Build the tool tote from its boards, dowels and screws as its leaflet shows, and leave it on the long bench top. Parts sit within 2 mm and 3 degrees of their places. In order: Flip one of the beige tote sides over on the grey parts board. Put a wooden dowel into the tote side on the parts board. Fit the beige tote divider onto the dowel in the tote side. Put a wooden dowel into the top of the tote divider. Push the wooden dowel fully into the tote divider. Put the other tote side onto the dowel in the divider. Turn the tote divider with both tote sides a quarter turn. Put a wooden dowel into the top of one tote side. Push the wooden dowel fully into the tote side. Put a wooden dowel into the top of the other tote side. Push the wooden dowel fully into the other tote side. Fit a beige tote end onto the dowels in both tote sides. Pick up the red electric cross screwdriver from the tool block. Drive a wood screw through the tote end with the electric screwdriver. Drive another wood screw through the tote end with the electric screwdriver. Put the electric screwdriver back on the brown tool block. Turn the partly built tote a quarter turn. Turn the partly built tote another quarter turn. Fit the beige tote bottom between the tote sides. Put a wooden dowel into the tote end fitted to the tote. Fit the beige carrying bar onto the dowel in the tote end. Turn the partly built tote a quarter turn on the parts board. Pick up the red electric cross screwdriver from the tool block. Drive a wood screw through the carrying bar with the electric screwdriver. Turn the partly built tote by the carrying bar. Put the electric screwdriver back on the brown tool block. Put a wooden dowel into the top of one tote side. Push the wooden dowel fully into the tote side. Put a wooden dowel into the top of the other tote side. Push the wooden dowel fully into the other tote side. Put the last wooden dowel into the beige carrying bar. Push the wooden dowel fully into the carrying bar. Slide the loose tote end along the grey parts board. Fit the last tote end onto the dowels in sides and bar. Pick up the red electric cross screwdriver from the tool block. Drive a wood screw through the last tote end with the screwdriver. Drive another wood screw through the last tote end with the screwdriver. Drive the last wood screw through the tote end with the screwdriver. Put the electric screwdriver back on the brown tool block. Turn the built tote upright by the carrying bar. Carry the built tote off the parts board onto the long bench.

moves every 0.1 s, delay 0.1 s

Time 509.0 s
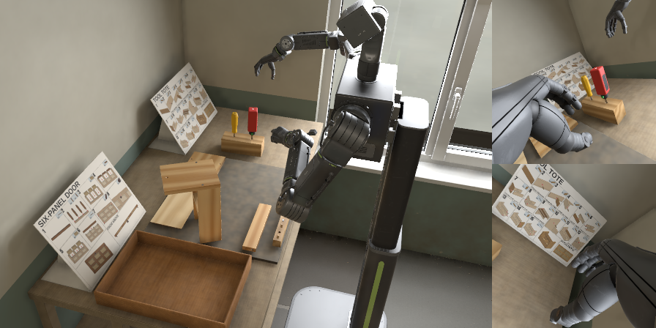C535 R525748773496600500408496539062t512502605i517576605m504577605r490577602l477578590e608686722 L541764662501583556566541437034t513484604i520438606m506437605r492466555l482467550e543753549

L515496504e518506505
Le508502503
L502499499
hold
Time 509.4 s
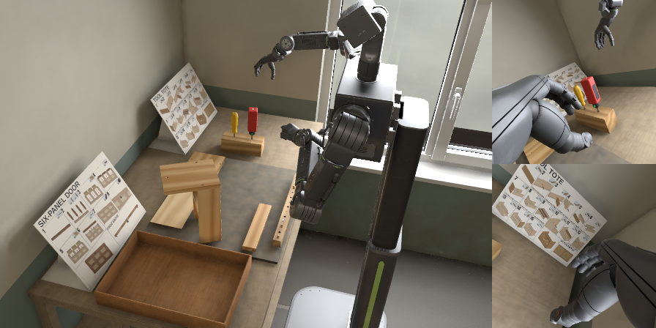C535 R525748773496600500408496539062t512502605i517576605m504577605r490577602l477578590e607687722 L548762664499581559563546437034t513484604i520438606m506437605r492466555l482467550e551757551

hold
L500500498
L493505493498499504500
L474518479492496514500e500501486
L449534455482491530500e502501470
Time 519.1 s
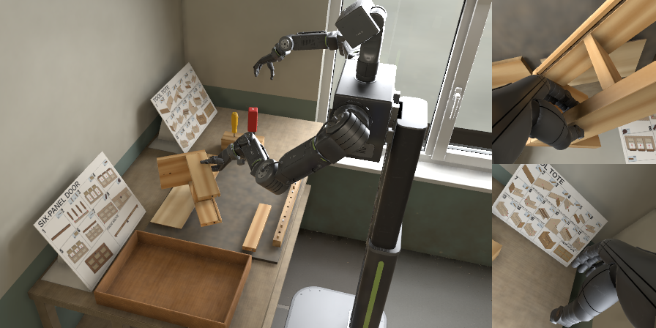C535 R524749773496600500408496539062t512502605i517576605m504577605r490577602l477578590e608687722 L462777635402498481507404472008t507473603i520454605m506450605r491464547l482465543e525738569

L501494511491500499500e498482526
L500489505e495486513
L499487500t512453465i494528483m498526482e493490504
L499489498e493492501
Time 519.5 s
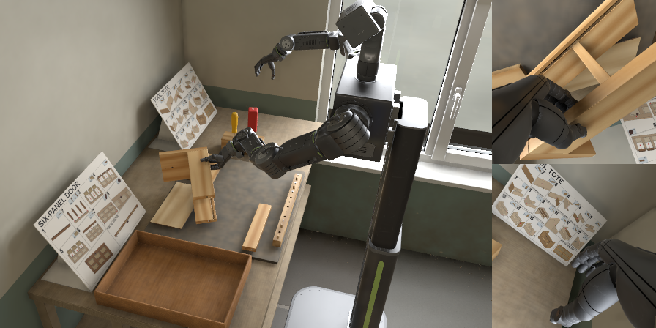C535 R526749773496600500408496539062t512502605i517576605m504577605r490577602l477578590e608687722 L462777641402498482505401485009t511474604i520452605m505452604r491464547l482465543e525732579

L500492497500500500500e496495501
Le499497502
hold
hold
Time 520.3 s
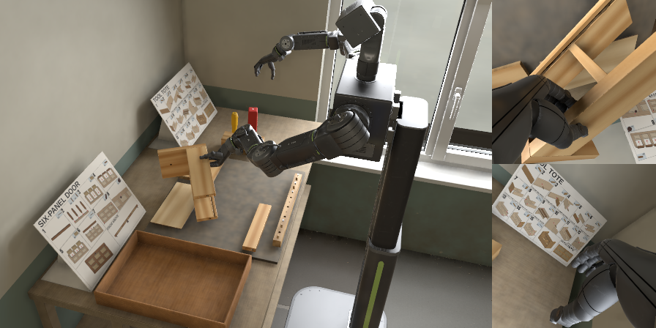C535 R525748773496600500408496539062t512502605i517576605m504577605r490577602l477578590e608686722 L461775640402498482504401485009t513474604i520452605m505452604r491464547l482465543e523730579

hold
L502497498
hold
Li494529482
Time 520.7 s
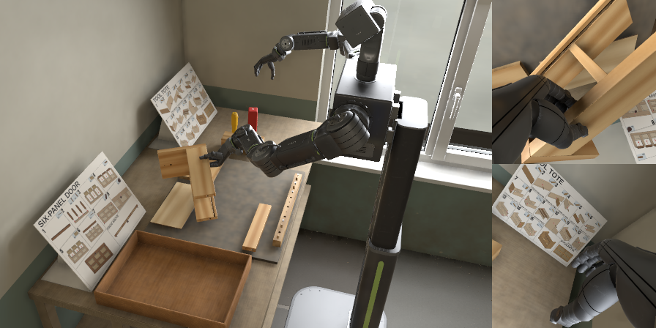C535 R525748773496600500408496539062t512502605i517576605m504577605r490577602l477578590e608686722 L461775640402498482504401485009t513474604i520452605m505452604r491464547l482465543e523730579

L501498498500500502500
L501498498
hold
hold
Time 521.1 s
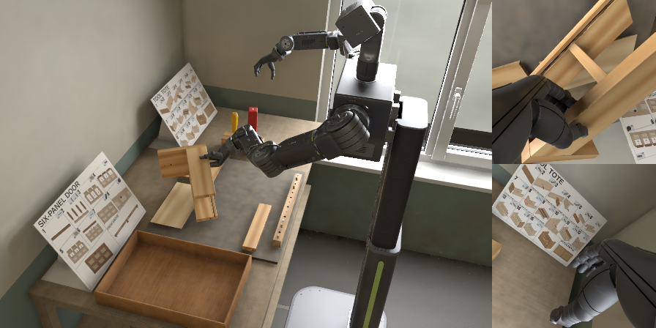C535 R525748773496600500408496539062t512502605i517576605m504577605r490577602l477578590e608686722 L461775640402498482505401485009t513474604i520452605m505452604r491464547l482465543e523730579

hold
hold
hold
hold
hold
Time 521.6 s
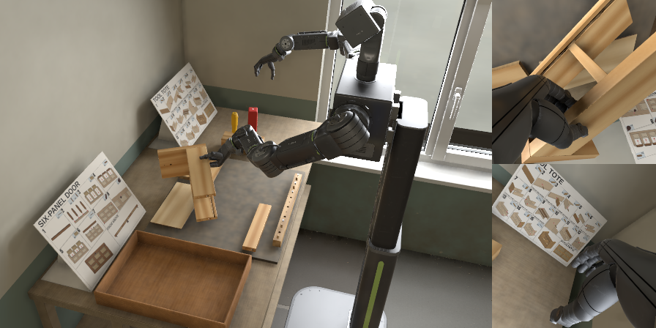C535 R525748773496600500408496539062t512502605i517576605m504577605r490577602l477578590e608686722 L461775640402497482505401485009t513474604i520452605m505452604r491464547l482465543e523730579

L506498494499502501500
L511499489499504502500
L522501482499507502500e507526468
L529500473499509503500e522542456
L536500465498512504500e532548445
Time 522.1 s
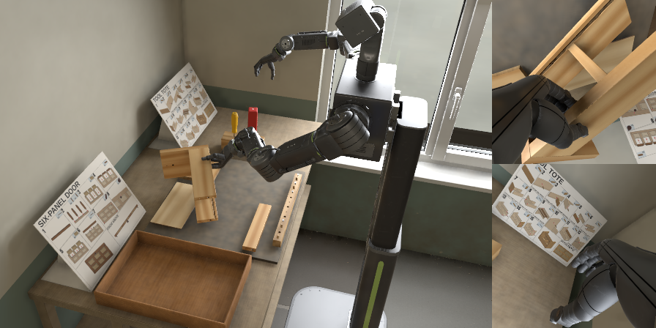C535 R525749773496600500408496539062t512502605i517576605m504577605r490577602l477578590e608686722 L464775638401496486506401485009t513474604i520452605m505452604r491464547l482465543e522733573

L540498459498513505500e536543439
L542498458499515504500e539536438
L543498459500515502500e544530439
L542498459500516502500e548523440
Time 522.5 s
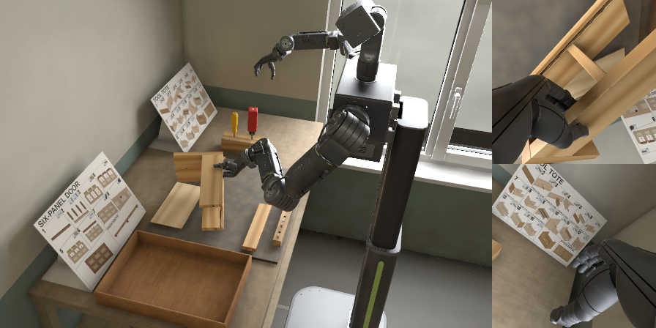C535 R525748773496600500408496539062t512502605i517576605m504577605r490577602l477578590e608686722 L477775626400494502506401486009t513474604i520452605m505452604r491464547l482465543e534748552

L541499460500516502500e551516442
L538500462500515502500e545509446
L534503466500513502500e533501452
L525508475500509502500
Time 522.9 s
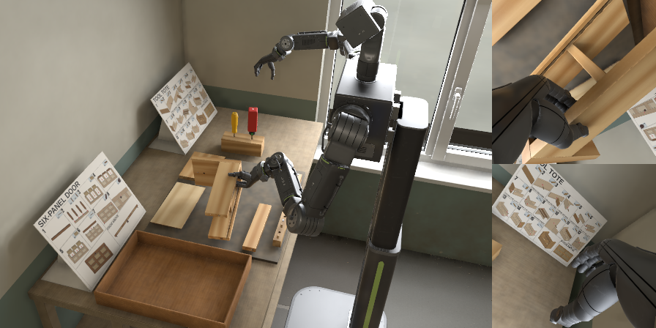C535 R525748773496600500408496539062t512502605i517576605m504577605r490577602l477578590e608686722 L491776613402494521503401485009t513474604i520452605m505452604r491464547l482465543e550755531

L516513484499506501500t510453466i494530481
L509517494498503501500
L505518501497501502500
L504518506495500503500
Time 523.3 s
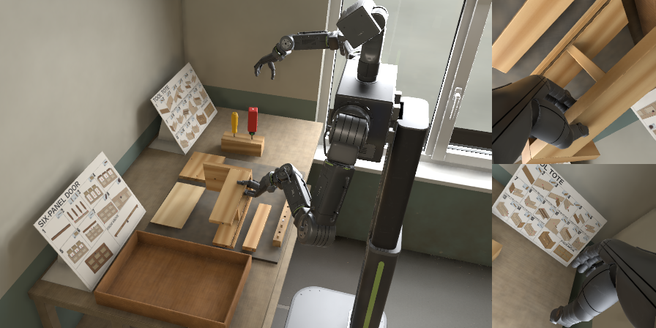C535 R525748773496600500408496539062t512502605i517576605m504577605r490577602l477578590e607687722 L497780607405493530503401486009t514474604i520452605m505452604r491464547l482465543e555754521

L504516509493499503500
L504513509492500503500
L504511509493500502500
L503508507494500502500
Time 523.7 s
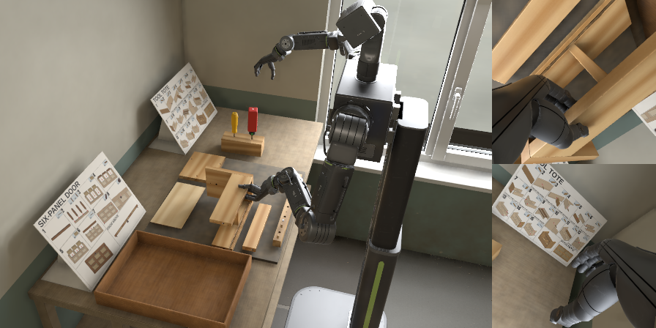C535 R525748773496600500408496539062t512502605i517576605m504577605r490577602l477578590e608687722 L499786610405493530506400494009t513474604i520452605m505452604r491464547l482465543e556756526

L502505505
L502502502498500501500
hold
hold
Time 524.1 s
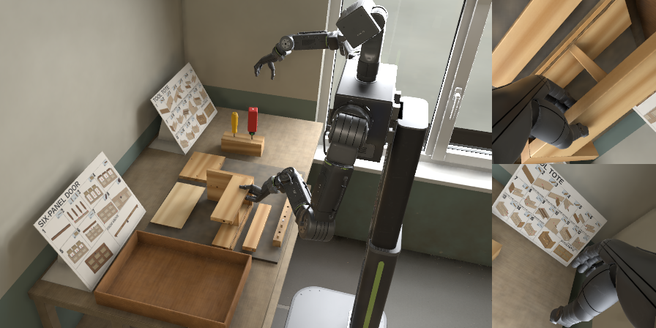C535 R525748773496600500408496539062t512502605i517576605m504577605r490577602l477578590e608687722 L499789612405493531507400500009t513474604i520452605m505452604r491464547l482465543e556757530

hold
hold
hold
L501499499
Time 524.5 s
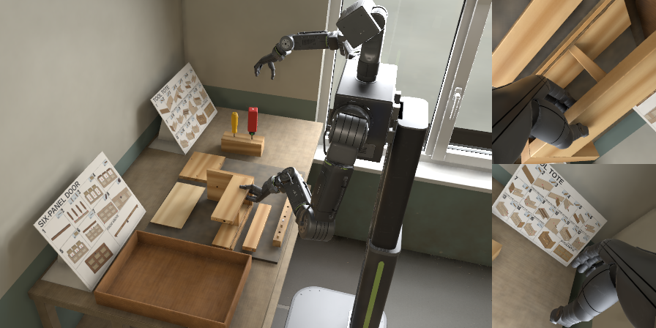C535 R525748773496600500408496539062t512502605i517576605m504577605r490577602l477578590e608687722 L499789612405493531507400500009t513474604i520452605m505452604r491464547l482465543e556757530

L501500500
hold
hold
hold
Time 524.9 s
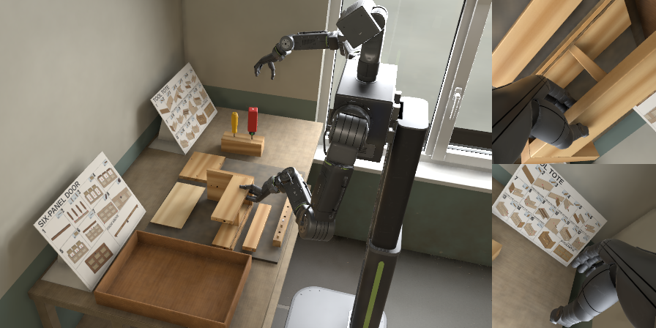C535 R525748773496600500408496539062t512502605i517576605m504577605r490577602l477578590e608687722 L499789612405493531507400500009t513474604i520453605m505453604r491464547l482465543e557757530

L501499499
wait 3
Lt506467484i496519490m499516490
Lt501494499i499504499m500503499
Lt500501500i500499500m500499500
Lt500501500i499499500m500498500
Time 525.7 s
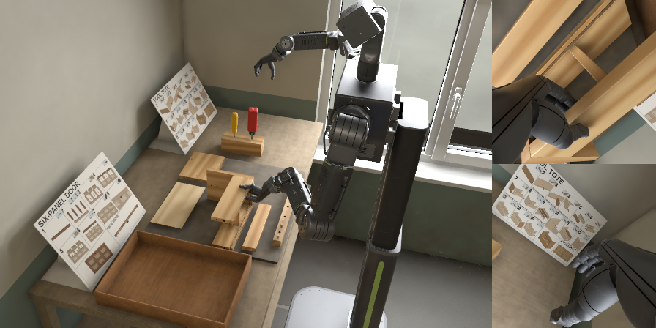C535 R525748773496600500408496539062t512502605i517576605m504577605r490577602l477578590e608687722 L499789612405493531507400500011t513475604i520452605m505452604r491464547l482465543e557757530

L500499499500500500500t500501499i500498499
L500500499t500502499i499498499m500498499
Lt500505499i500492499m500493500r500500501l500501502
Lt500508500i500487500m500486501r500501505l500501503
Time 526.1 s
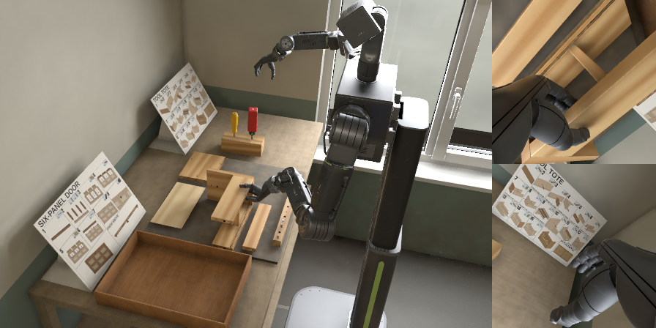C535 R525748773496600500408496539062t512502605i517576605m504577605r490577602l477578590e608687722 L499789612405493531507400500016t513478604i520449605m505450604r491464547l482465543e556757530

Li500490500m500490501r500501504l501502505
Lt500503501r500500504l500501503
Li500499500r500501504l500500502
Lr500501504l500500501
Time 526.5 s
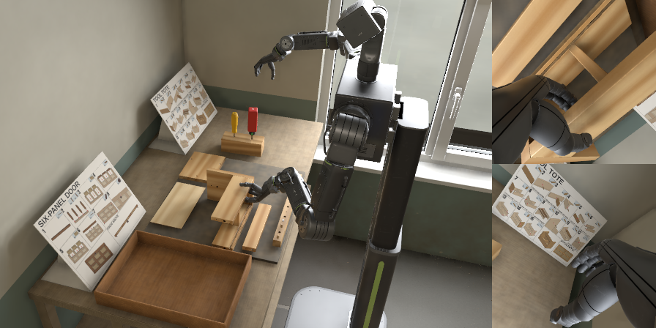C535 R525748773496600500408496539062t512502605i517576605m504577605r490577602l477578590e607687723 L499789612405493531507400500035t513485604i520438605m505438605r492465551l482467547e556757530

L502499498t500499500l500500501
L504500497r500500502l500500501
L508500496l500500501
L514501495
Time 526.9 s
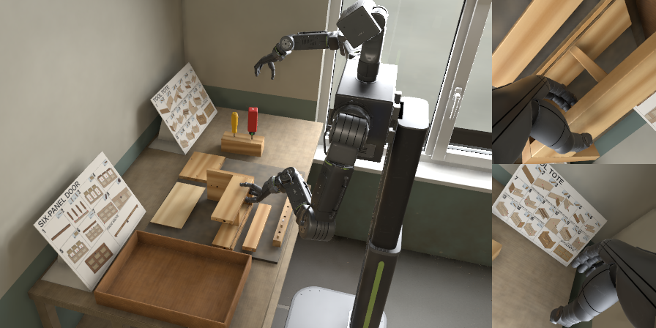C535 R525748773496600500408496539062t512502605i517576605m504577605r490577602l477578590e607687722 L500789612405493531507400500034t513484605i520437605m505438605r492466555l481467548e557757530

L520501493l501500501
L523501492
L522501492
L517501494l500501501
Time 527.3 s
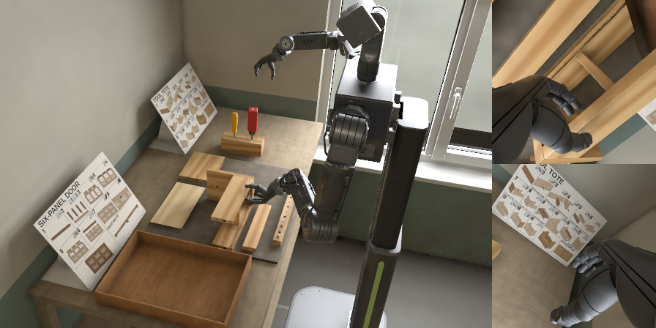C535 R525748773496600500408496539062t512502605i517576605m504577605r490577602l477578590e607687722 L505789610405493531507400500034t513484604i520437605m505438605r492466556l482467549e560757528

L511500496
L506500497
hold
hold
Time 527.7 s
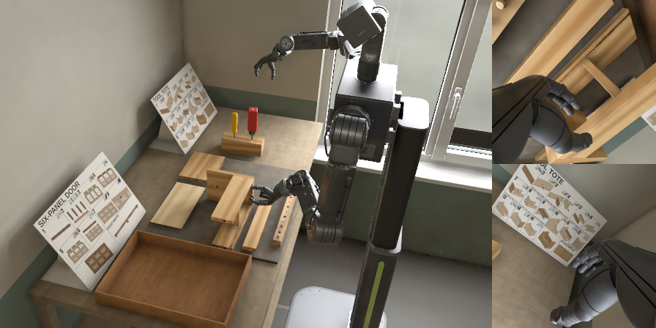C535 R525748773496600500408496539062t512502605i517576605m504577605r490577602l477578590e607687722 L510789609405493531507400500034t513484604i520437605m505438605r492466556l482467550e562757526

hold
R499498495502498499500
R497497490504497499500
R493496482507493497500
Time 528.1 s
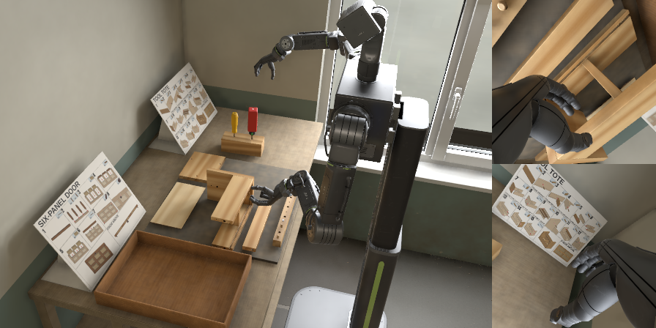C535 R525748773496600501408496539062t512502605i517576605m504577605r490577602l477578590e607687722 L510790609405493531507400500034t513484604i520437605m505438605r492466556l482467550e562757526

R490494476509491496500
R486494469511488494500
R484493466513486494500
R483494464514485493500
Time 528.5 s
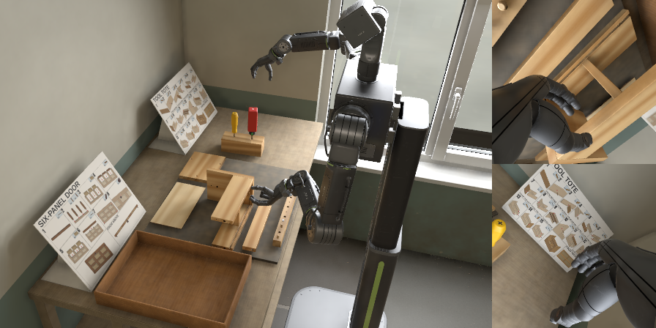C535 R521747765501599512404498527062t512502605i517576605m504577605r490577602l477578590e609686722 L510790609405493531507400500034t513484604i520437605m505438605r492466556l482467550e562757526

R483493463514485493500
R484494463514485493500
R484494463514485493500
R484494464514485493500
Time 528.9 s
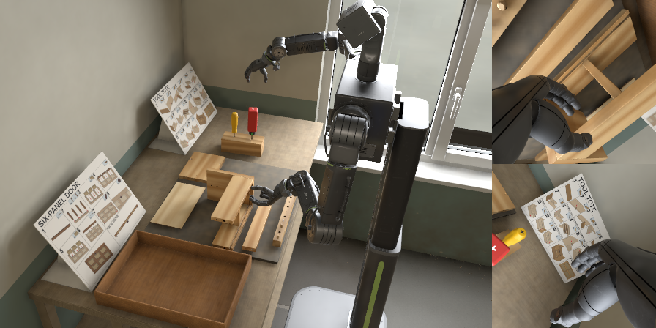C535 R516745755505596527401502512062t512502605i517576605m504577605r490577602l477578590e607685723 L510790609405493531507400500034t513484604i520437605m505438605r492466556l482467550e562757526

R484494464513485493500
R484494464513485494500
R484494463514485494500e483497500
R484494463514485493500e481496499
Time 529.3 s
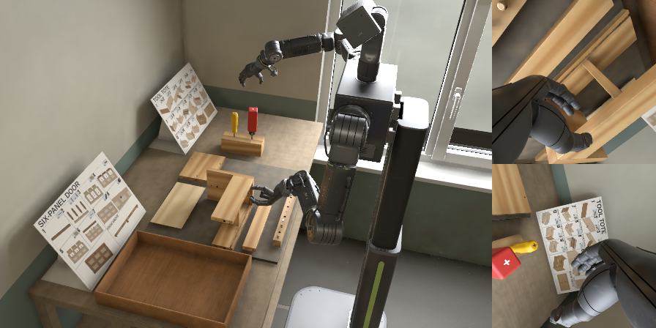C535 R509743742506589545401511493062t512502605i517576605m504577605r490577602l477578590e603685723 L510790609405493531507400500034t513484604i520437605m505438605r492466556l482467550e562757526

R485494464514485493500e479495499
R486495466513486493500
R487495469512487494500
R491496476509490496500
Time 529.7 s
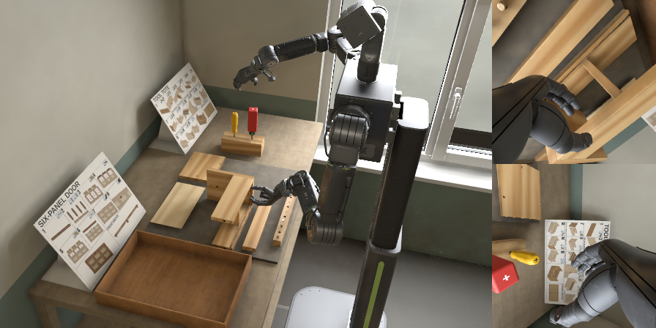C535 R504741731504580560405522478062t512502605i517576605m504577605r490577602l477578590e596684722 L510790609405493531507400500034t513484604i520437605m505438605r492466556l482467550e562757526

R494497483506493497500
R497498490
R499498495502498499500
hold
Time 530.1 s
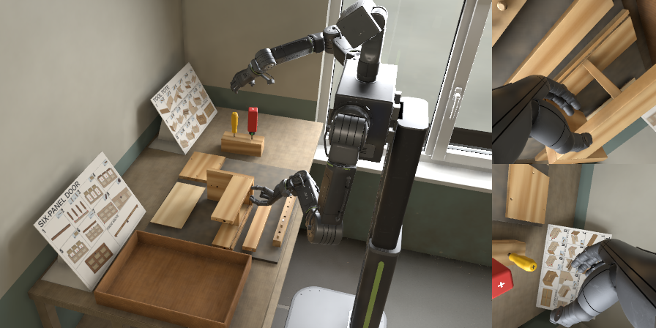C535 R501740726502575566408527472062t512502605i517576605m504577605r490577602l477578590e592684722 L510790609405493531507400500034t513484604i520437605m505438605r492466556l482467550e562757526

R501499498
hold
B500500501
B497497507
B491492518
